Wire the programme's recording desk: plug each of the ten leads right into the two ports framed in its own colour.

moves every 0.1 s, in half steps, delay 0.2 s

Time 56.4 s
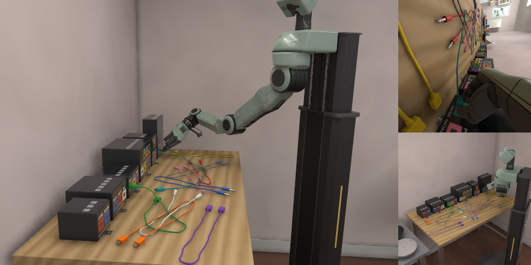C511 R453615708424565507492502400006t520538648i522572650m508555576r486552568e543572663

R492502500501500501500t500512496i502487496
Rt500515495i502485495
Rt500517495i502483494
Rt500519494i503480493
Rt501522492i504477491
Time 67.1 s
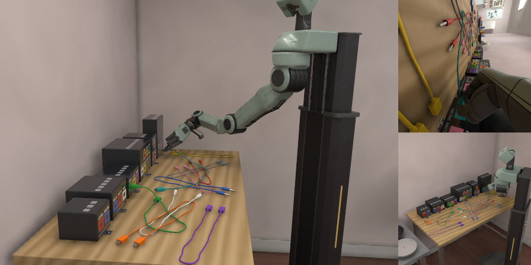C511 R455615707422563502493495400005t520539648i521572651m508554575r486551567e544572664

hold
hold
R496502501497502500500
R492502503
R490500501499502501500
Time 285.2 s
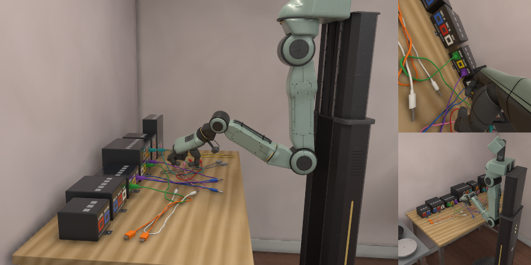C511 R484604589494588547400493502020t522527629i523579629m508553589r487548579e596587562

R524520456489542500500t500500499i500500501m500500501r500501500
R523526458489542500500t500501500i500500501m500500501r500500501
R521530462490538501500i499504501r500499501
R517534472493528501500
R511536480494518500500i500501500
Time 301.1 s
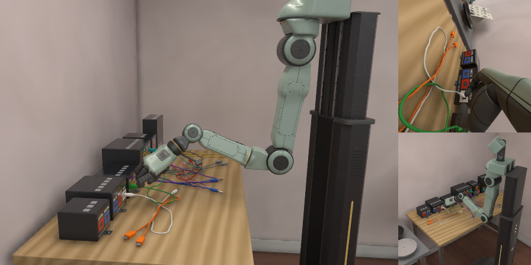C511 R449610552448579531444495417011t522535628i523578631m508553589r487549580e574587563

R533500532491556492500
R533502532490558493500
R533504532489560494500
R533504535490560496500
R534504537490560496500
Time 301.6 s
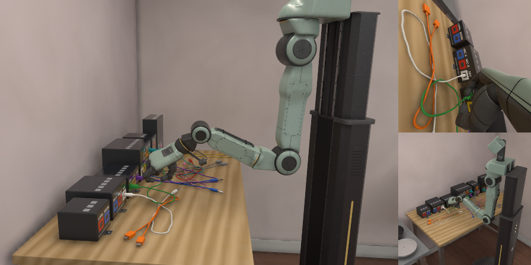C511 R460610562476586544409495460011t522535628i523578631m508553589r487549580e581588562

R534504537489562497500
R534506537489560497500
R533508535490556499500
R528510531490550501500
R524514527493542501500
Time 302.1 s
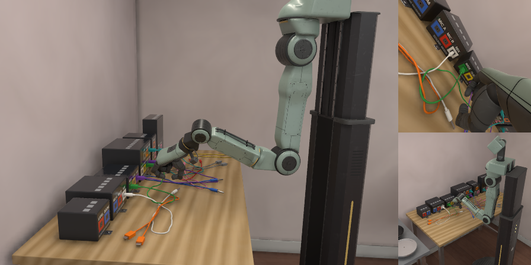C511 R471611572502592540402495517011t522535628i523578631m508553589r487549580e580588562

R518520521494532500500
R511526511497518500500
R504526504
hold
hold
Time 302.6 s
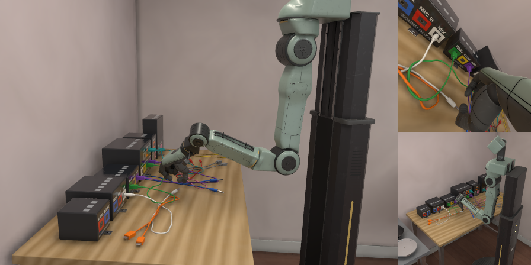C511 R476617578512594532411495545011t522535628i523578631m508553589r487549580e579588562

hold
R497512497
R496524496
R494532494
R494534494
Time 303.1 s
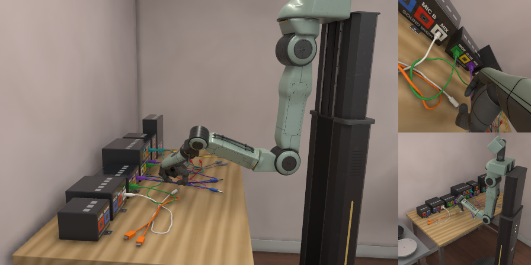C511 R476619577512594533411495545011t522535628i523578631m508553589r487549580e580588562

R496532496499498501500
R497528497
R499520499
R500514500
hold
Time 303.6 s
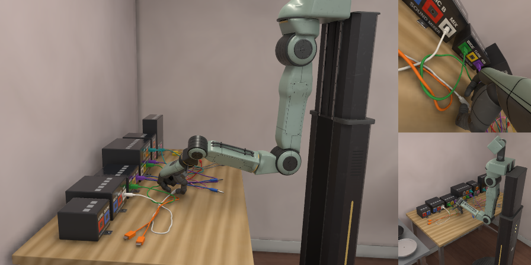C511 R474628576511594532411495545011t522535628i523578631m508553589r487549580e581588562

hold
Rt500501501i500498500
Rt500504500i501495500
hold
Ri500495500
Ri500496501
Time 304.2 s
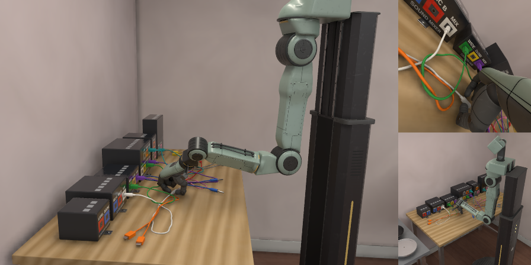C511 R474628576511594532411495544007t522538628i524575630m508553589r487549580e581588562

Rt500501501i500496501
Rt500502501i501496501
Rt500503500i501495500
R503506500501500499500t500504500i501495500
Rt500501499i500498499
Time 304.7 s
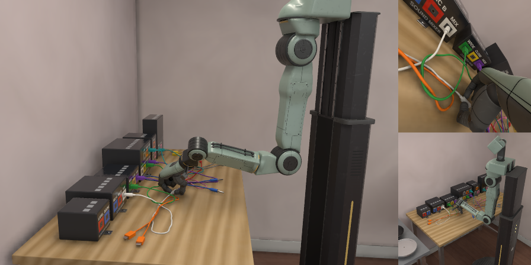C511 R474628576510594532411495544001t522541629i525569631m508553589r487549580e581588562

Rt501505498i501495498m500500497r500500498
Rt501508496i501492496m500499496r500500496
Rt501509496i501491496
R503504500m500500496r500500496
R501500501m500500496r500500497
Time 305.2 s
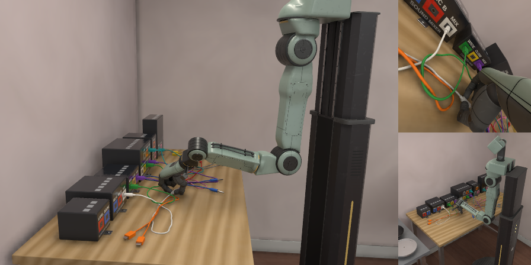C511 R474628576510594533411494545000t522542628i525568630m508552586r487549577e581588562

R501496501m500500496r500500497
R500492500m500500496r500501497
R500484500t501506497i501493497m500500496r500501497
R500478500t501504498i501496498m500500496r500501497
R500474500m500501497r500501497
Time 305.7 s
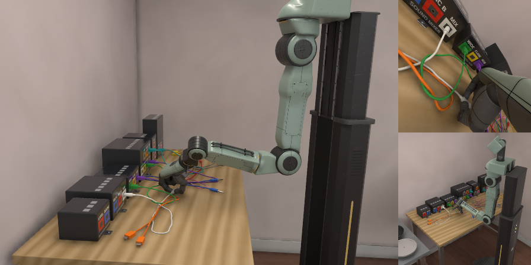C511 R474626576511594533411495544000t522542628i524568631m508552580r487550571e581588562

R500474500
R500476500r500501499
R500480500
R500484500
R500488500
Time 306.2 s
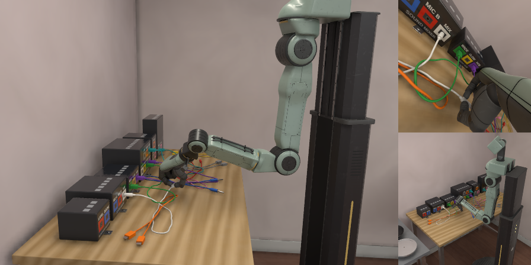C511 R474620576511594533411495544000t522542628i525568631m508553577r487551568e580588562

hold
hold
hold
R500482503500498500500t501506498i501494497
R501464504500492500500r500501499
R504466513499480501500m500501499
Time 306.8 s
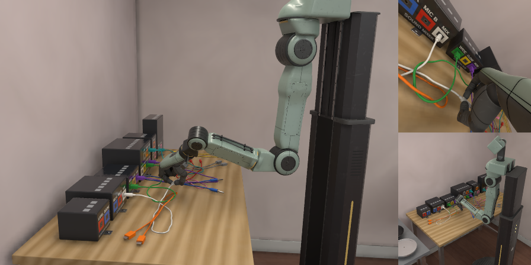C511 R474618576511594533410495544000t522542628i525568631m508553577r487551568e579588562

R509476523497468500500
R510482530497458500500t501507497i501493496
R510488533497452500500t501508496i501492495
R509492534497450500500t501510496i502490495
R506492534499452501500t501511495i502489494
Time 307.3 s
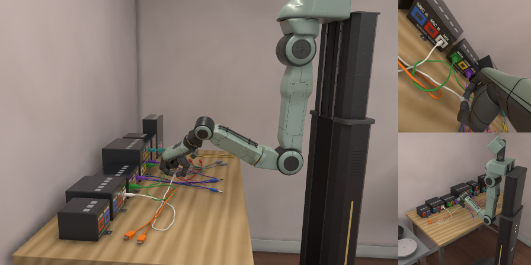C511 R475611581503594533403496522000t522542629i525568631m508554576r487552568e584588563

R501492533499452501500t501512494i502488493
R499494533497452500500t502513493i503487492
R496494533497450500500
R494496534499450499500
R492496534499450499500
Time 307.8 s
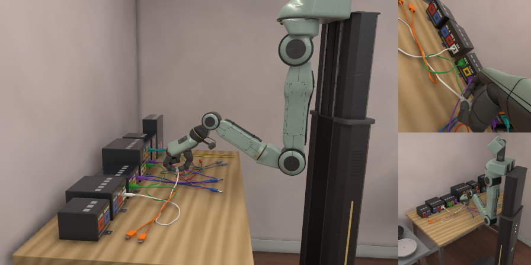C511 R476609591487595528404495471000t522543628i526568631m508554576r487552568e585588562

R490496533499450499500
R486498534497450497500
R480500534497450497500
R475504534497450497500
R469506531499450499500
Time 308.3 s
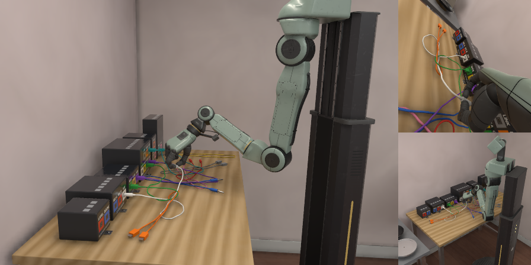C511 R473608599477595519426495433000t522543628i528568631m508554576r487552568e572587570

R460510531500450497500
R453514530500452497500
R449516526499458499500
R449520523500464497500
R455526517500472497500
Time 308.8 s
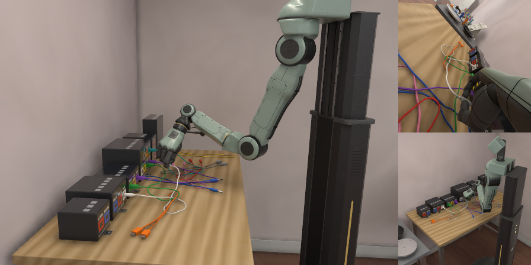C511 R461611608472596504469495405000t522543628i528568631m508554576r487552568e547577589

R459532513500482500500
R467530507500492500500
R479522501t503512495i500487492
R489514500
R497506500501500501500t503510496i499489493
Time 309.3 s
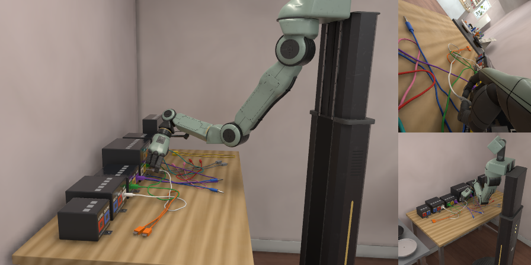C511 R450619611474596497488494401000t522543628i528568631m508554576r487552568e535569596

Rt502506498i497492495
Rt503505498i498493496
Ri500494497
hold
Rt501506497
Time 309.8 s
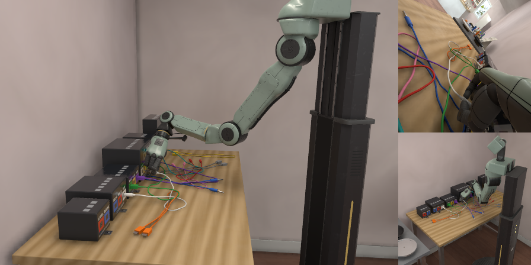C511 R449620611473596498488495401000t524542629i524568631m508554576r487552568e535569596

hold
R497500500501496499500
R494504500500492497500
R494504500500490497500
R494504500499492499500
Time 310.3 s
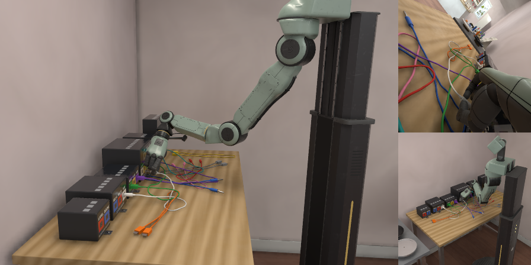C511 R449620611474596498489495401000t524542629i524568631m508554576r487552568e534568596

hold
hold
hold
hold
R500498497
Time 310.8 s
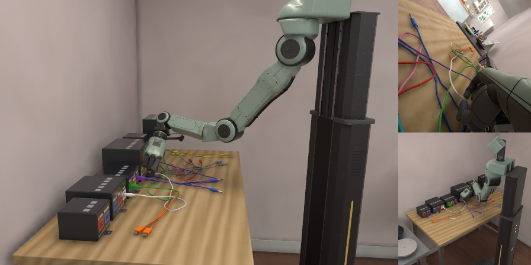C511 R448621611475597496494494400000t524542629i524568631m508554576r487552568e531566598

R500498494t499506497
R499498496
hold
R496500501
R493500501
R492500500
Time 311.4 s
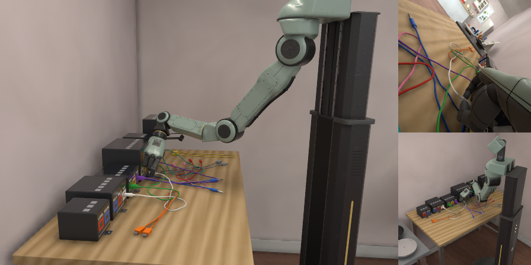C511 R448620610475597496494494400000t523542629i524568631m508554576r487552568e531566597

R492500500
R494498500t500507497
R497498500t500508496i501492496
Rt501510495i502491495
Rt501511494i502490494
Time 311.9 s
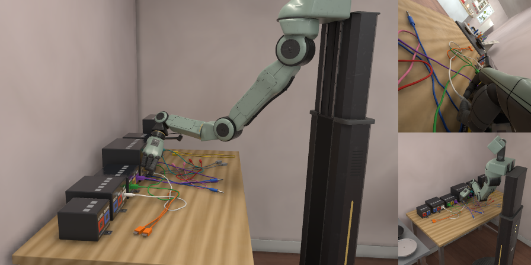C511 R446620611475597496494494400000t523542629i524568631m508554576r487552568e529565598

R500500500501498499500t501515492i503487492
R497498503500492497500t502521488i504481488
R494494506497488497500t501520489i503482489
R496494504497492511500t501522488i502481488
R499496501500498528500
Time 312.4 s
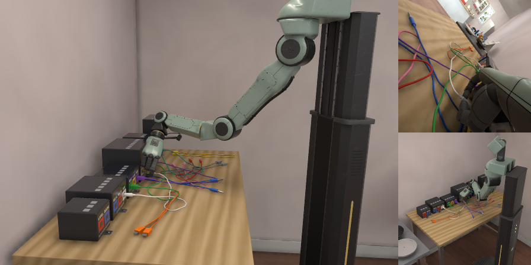C511 R446620611476597495497494400000t524542629i527567630m508554576r487552568e528563599

R500496500503502537500t501520488i503482488
R499496499501504538500t501516491i503485491m500500499r499500499
R497498500501502538500t500515491i502487492
R496500501503502537500t500517490i503485491
R496500501501502533500
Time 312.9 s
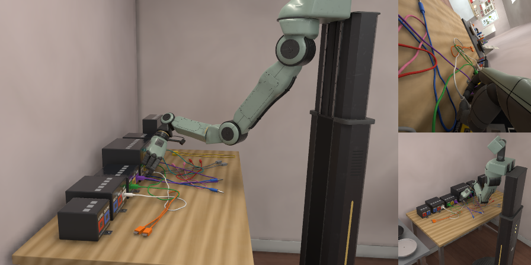C511 R444619611451587495500494400000t524542630i524567631m508554575r486552567e539571595

R496500501500500528500t499513493i502489494
R492500500500500517500t499513492i502488493
R489500500t499516491i502486492
R484502499t500518490i503484490m500500501
R480502500t500520489i503483489
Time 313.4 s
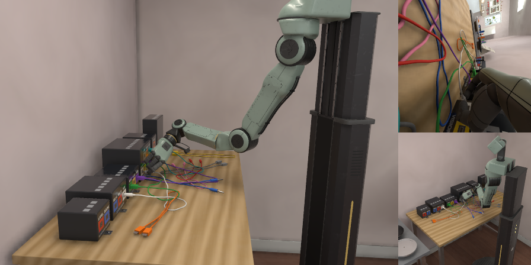C511 R442618612432573496500495400000t524541629i525568631m508554575r486552567e545575593

R480506500t501521488i504481487r501500501
R480508500t502521488i504480487
R483508500
R484510499
hold
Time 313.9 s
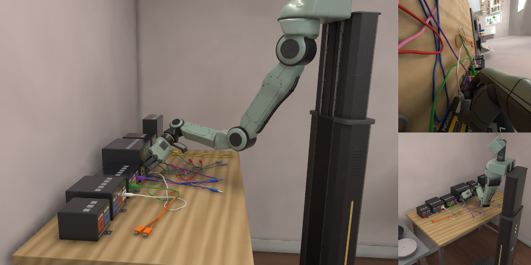C511 R438617612431573496500495400000t521543627i525568631m508554576r487552567e542573594

hold
hold
R489510500
R493510499
R499510499
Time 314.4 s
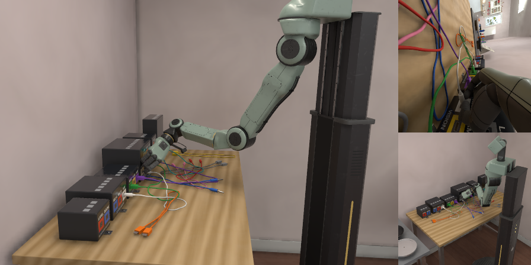C511 R438617612430572496501495400000t520544627i525568631m508554576r486552567e542573594

R501510499
R503510497
R503510497
Rt506519490i504479485
hold
hold
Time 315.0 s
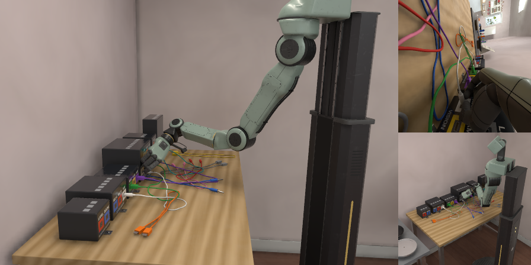C511 R438617612431572496501496400000t519544627i525568632m508554576r487552567e542574594

hold
R503510497t503510495i502489493
Rt500500499i500499500
Rt500499500i500501500
hold
Rt500499500i500502500
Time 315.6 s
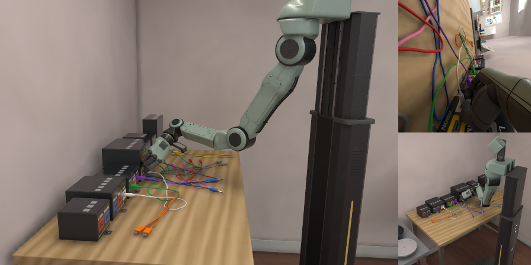C511 R438617612431572496501495400000t519543627i524568632m508554576r487552567e543574594

Rt500499500
Rt501495500i500505499m500500501
Rt502489502i499511498m500499506r500498505
Rt503491502i499508499m500500507r500497508
Rt502497501i499504500m500500507r500497508
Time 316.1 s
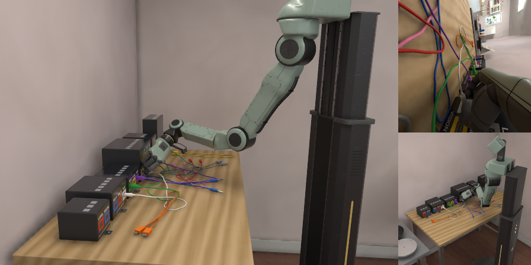C511 R439618612432573496500495400005t519540627i524572631m508554576r487552568e543574594

R506500500500502497500i500499500m500500507r500499503
R516502499501506490500m500499506r500500503
R524506499500508486500r500500504
R524504499499508484500t501501500m500499502
R520504500500506486500
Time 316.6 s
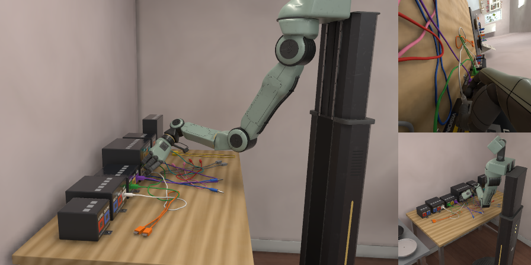C511 R441619612435576498497496400012t522534628i523578631m508553588r487549577e544575593

R511504500499504490500
R506502500499502496500
R503500500
hold
hold
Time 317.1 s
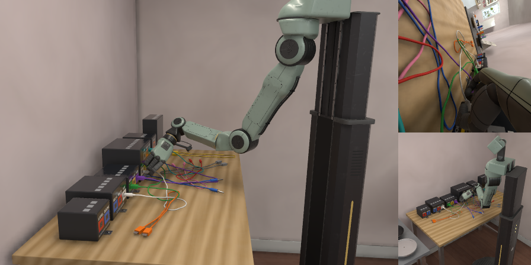C511 R445620612442582500493495400011t522535629i523578630m508552589r487548580e545576592

Rt500501500i500498500
Rt500504500i501495500
hold
Ri501495500
Rt500502500i500495500
Ri500495500
